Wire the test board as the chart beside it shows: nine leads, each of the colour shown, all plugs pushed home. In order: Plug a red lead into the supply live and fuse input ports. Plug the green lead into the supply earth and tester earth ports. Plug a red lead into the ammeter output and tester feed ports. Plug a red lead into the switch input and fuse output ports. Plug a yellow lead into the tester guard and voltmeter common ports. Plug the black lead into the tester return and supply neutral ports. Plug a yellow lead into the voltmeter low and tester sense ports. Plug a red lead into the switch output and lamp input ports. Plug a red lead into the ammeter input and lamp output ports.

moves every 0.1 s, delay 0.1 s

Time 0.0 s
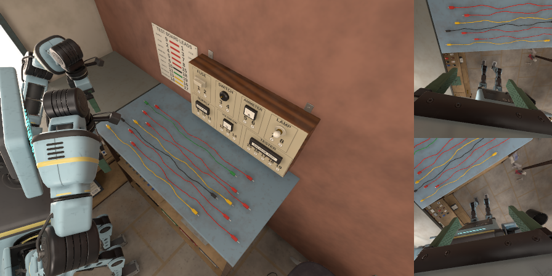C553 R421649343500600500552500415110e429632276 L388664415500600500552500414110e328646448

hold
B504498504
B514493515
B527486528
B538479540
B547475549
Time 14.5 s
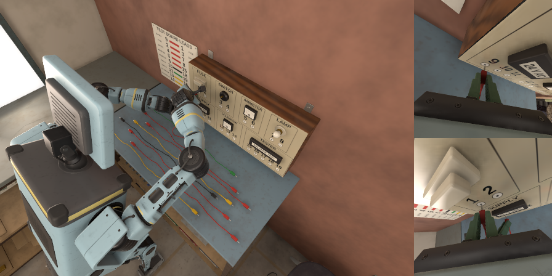C553 R484707472520561577565550443012e489679354 L483751472573565522563450440012e368697461

R504500504 L504500504
R504501505 L505500505
R505501506 L505500505
R505501506 L506500506
R505501506 L506500506
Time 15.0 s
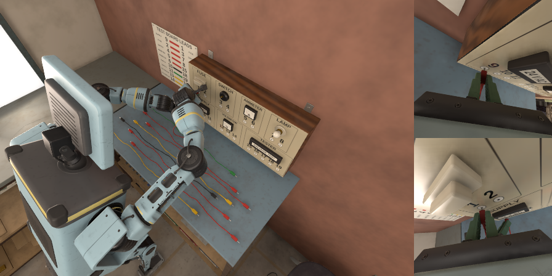C553 R486707473520561577565550443012e488679356 L485751473572566521563450441012e370698460

R506501507 L507500507
R507501509500500499500 L508500508
R508501510 L509500510501500498500
R509501510 L509500510e506498498
R502502502500500500500 L502502502500500500500
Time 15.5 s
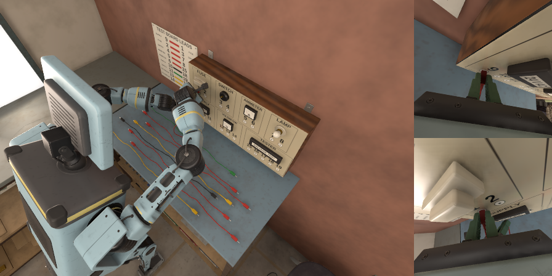C553 R487707475520562576565549442012e486680358 L486751475572566520563450441012e371698459

R502502502501500500500 L502501502
hold
hold
hold
hold
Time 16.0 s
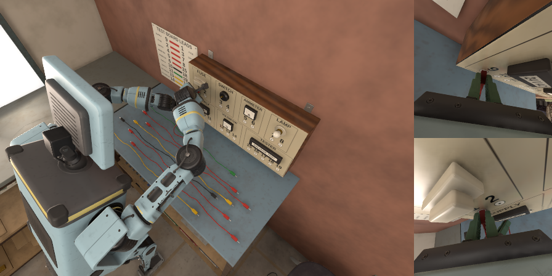C553 R487707475520562576565550443012e487680357 L486751475572567520563450441012e371697460

hold
hold
hold
R502501502 L502500501501500498500e498505500
R501501502501500500513 L502500501501500498513e498505500
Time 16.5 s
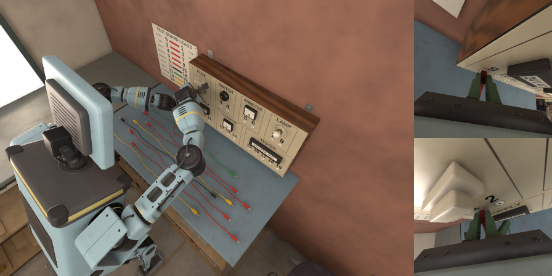C553 R487707475520562576565550443012e487680357 L486751475572566520563450441012e371697460

hold
hold
R500500500
R499499499 L498499499
R498498496 L495498498
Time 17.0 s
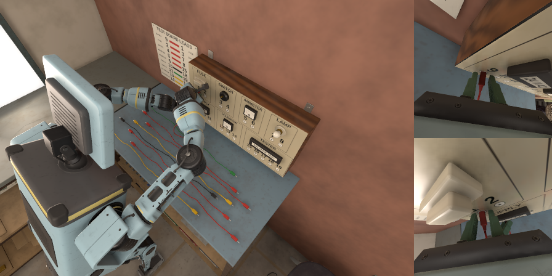C553 R488707475520561576565550443025e487680357 L487751475573565521562449440025e371698460

R497497493499501500500 L492497495500499500500
R494495488499502500500 L486494490500498501500
R489493482499503500503 L479492486500497502503
R488493477498505500500 L473492479500494502500
R489496475497507500500 L468494473500492503500e481493506
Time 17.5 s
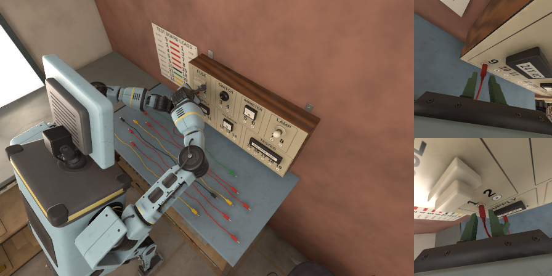C553 R484705470522562575564550441028e490677353 L480748471572566523564450442028e365697462

R494502475496509500500 L465497469500490504500e486493504
R501508475496512501500 L464500467500488505500e492495502
R510514476495513501500 L464501464500486506500e498496501
R517518476494514501500 L463502463499486506500e503496499
R520520476494514501500 L463502463499486506500e509496497
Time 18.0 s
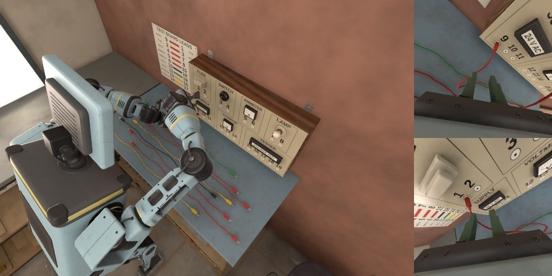C553 R483706457533566567552546428028e493672348 L463746456562570535577455454028e358694464

R520519477494514500500 L463501465500486506500e512496497
R521522476494515500500 L462503469500486506500e512498497
R520519477495514501500 L462503477500486506500e510498497
R521520476495514501500 L461504492500486506500e500499500
R521522476494514501500 L459507506500486507500e489501504
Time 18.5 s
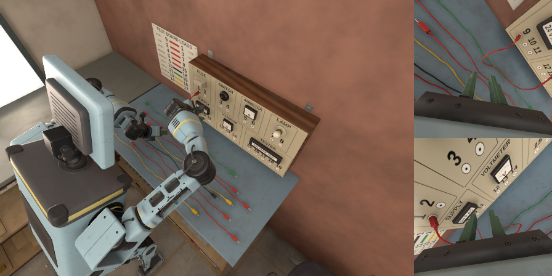C553 R494717444549573548530538413028e495673345 L442747438544575548590462476028e362692463

R520520476494514500500 L459507521500486507500e477501507
R519520476494515500500 L458508531500486506500e468501507
R519519476494515501500 L458507535500486506500e464501506
R520519476494514501500 L460507536499486506500e464501504
R520520476494514500500 L466507539499486506500e469501502
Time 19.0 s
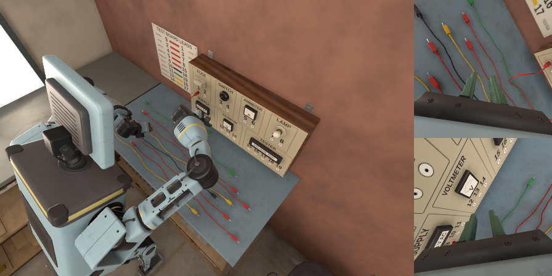C553 R505728431558577526505528404028e497677344 L420750447522579557596472501028e348693466

R519520476495514500500 L473506542500486506500e475501501
R519520476495514501500 L482505545500486505500e484501500
R520519475494515501500 L489504547500486505500e492500500
R519520475494515501500 L494504549500487506500
R519519476495514500500 L497504551500487506500
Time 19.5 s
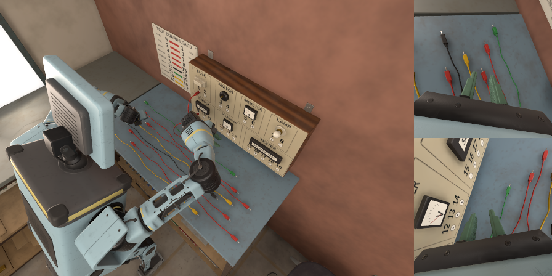C553 R516739418561579502479519404028e500682343 L405753469498581559595482527028e336693466

R519520476495514500500 L498504551500487505500
R518519476494514501500 L498504550501487505500e516500500
R518519476494514501500 L498504550501487505500e521500499
R517520476495514500500 L499503550500487505500
R515519479495513500500 L499505545500487505500
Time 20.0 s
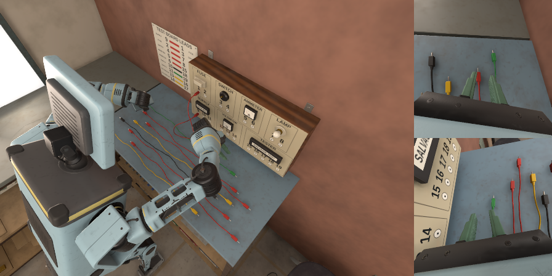C553 R527751403556579475451507413028e501688342 L403756500473579555585493552028e343694466

R512521482495512501500 L499509538501488504500
R509518487497509500500 L500510529501491503500
R505515491498507500500 L500511519501494503500
R502511496498504500500 L500510509501496502500
R500507499499502500500 L501508503
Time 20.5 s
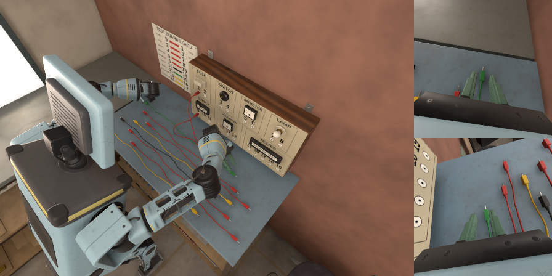C553 R533760395550577459435502424028e500695344 L403760518457576548574499567028e357699464

R500504500 L501505500500500500500
L500502500
R500500501500500500500
hold
hold
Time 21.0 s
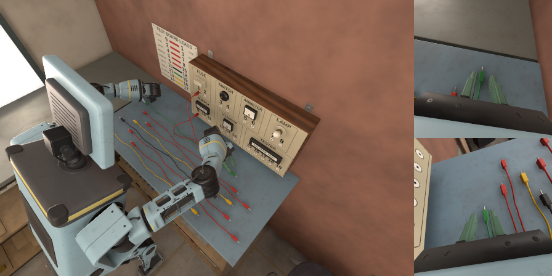C553 R533763394548576457433501426028e500697345 L403762520455576547572500569028e359701463

R501505498 L499505501
R502510496 L497510503499499500500
R502515495 L496516505
R502517495500500501500 L495518506499499499500
R502517497 L496517504
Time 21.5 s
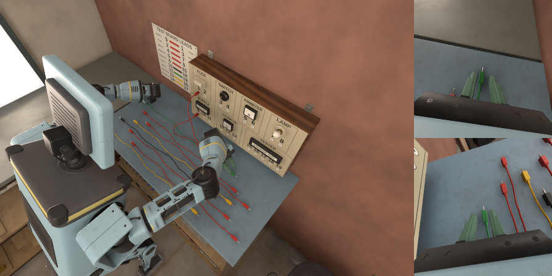C553 R534766393548576457433501426028e500699344 L402766521454576546571500570028e360703463

R501512499 L498513502e502503499
R499509500 L500510500
R500506500 L500505500
L500503500
R500502500
